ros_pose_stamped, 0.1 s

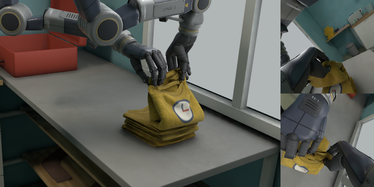R 511 -143 179, 1 -41 -91, -2 91 -41, 3, tips 16 41 122, 20 60 125, 4 58 124, -12 54 122, -27 56 110. L 397 -160 179, 13 -52 -84, -20 82 -54, 3, tips 15 -42 122, 21 -59 125, 4 -61 125, -13 -56 122, -28 -57 109. Base. Camera -215 -1079 527, 50 80 -33, 86 -51 5
right_pose: {position: {x: 0.5114, y: -0.1434, z: 0.1793}, orientation: {x: -0.009, y: 0.978, z: -0.210, w: 0.003}}
right_gripper: {position: 0.0028}
right_thumb: {thumb_x: 0.0163, thumb_y: 0.0411, thumb_z: 0.1224}
right_index: {index_x: 0.0205, index_y: 0.0596, index_z: 0.1251}
right_middle: {middle_x: 0.0038, middle_y: 0.0582, middle_z: 0.1243}
right_ring: {ring_x: -0.0123, ring_y: 0.0537, ring_z: 0.1216}
right_little: {little_x: -0.0272, little_y: 0.0560, little_z: 0.1096}
left_pose: {position: {x: 0.3975, y: -0.1605, z: 0.1790}, orientation: {x: -0.114, y: 0.953, z: -0.278, w: 0.034}}
left_gripper: {position: 0.0027}
left_thumb: {thumb_x: 0.0153, thumb_y: -0.0421, thumb_z: 0.1216}
left_index: {index_x: 0.0210, index_y: -0.0592, index_z: 0.1247}
left_middle: {middle_x: 0.0036, middle_y: -0.0605, middle_z: 0.1246}
left_ring: {ring_x: -0.0127, ring_y: -0.0558, ring_z: 0.1219}
left_little: {little_x: -0.0280, little_y: -0.0572, little_z: 0.1094}
base: {forward: 0.0000, left: 0.0000, turn_left: 0.000}

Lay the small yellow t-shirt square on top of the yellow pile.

right_pose: {position: {x: 0.5103, y: -0.1302, z: 0.1708}, orientation: {x: -0.008, y: 0.974, z: -0.224, w: 0.006}}
right_gripper: {position: 0.0000}
right_thumb: {thumb_x: 0.0172, thumb_y: 0.0547, thumb_z: 0.1169}
right_index: {index_x: 0.0202, index_y: 0.0497, index_z: 0.1219}
right_middle: {middle_x: 0.0042, middle_y: 0.0546, middle_z: 0.1228}
right_ring: {ring_x: -0.0124, ring_y: 0.0536, ring_z: 0.1216}
right_little: {little_x: -0.0271, little_y: 0.0559, little_z: 0.1096}
left_pose: {position: {x: 0.3964, y: -0.1472, z: 0.1696}, orientation: {x: -0.113, y: 0.950, z: -0.289, w: 0.037}}
left_gripper: {position: 0.0000}
left_thumb: {thumb_x: 0.0165, thumb_y: -0.0535, thumb_z: 0.1170}
left_index: {index_x: 0.0205, index_y: -0.0503, index_z: 0.1216}
left_middle: {middle_x: 0.0042, middle_y: -0.0564, middle_z: 0.1225}
left_ring: {ring_x: -0.0126, ring_y: -0.0556, ring_z: 0.1218}
left_little: {little_x: -0.0280, little_y: -0.0571, little_z: 0.1094}
